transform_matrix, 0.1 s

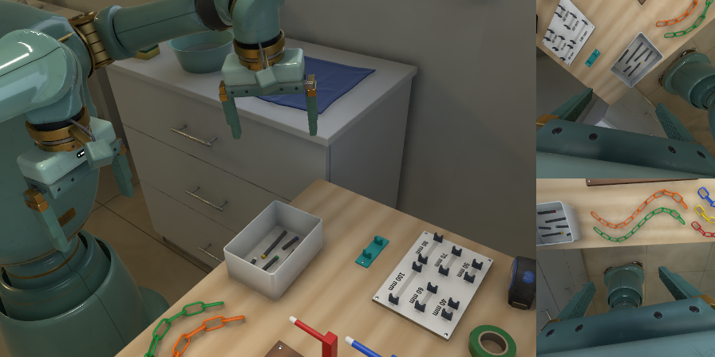R 462 -113 1004, 0 0 -100, 0 -100 0, 110. L 606 138 1033, 2 12 -99, -93 -36 -7, 110. Camera 924 -395 1402, -43 68 -60, 87 49 -7
right matrix: 1.000 0.000 -0.001 0.462 0.000 -1.000 -0.001 -0.113 -0.001 0.001 -1.000 1.004; gripper: 0.110
left matrix: 0.369 -0.929 0.025 0.606 -0.924 -0.364 0.116 0.138 -0.099 -0.066 -0.993 1.033; gripper: 0.110

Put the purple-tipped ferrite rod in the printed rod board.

right matrix: 1.000 0.000 -0.001 0.462 0.000 -1.000 0.000 -0.113 -0.001 0.000 -1.000 1.004
left matrix: 0.105 -0.994 0.022 0.620 -0.984 -0.101 0.144 0.101 -0.141 -0.037 -0.989 1.021
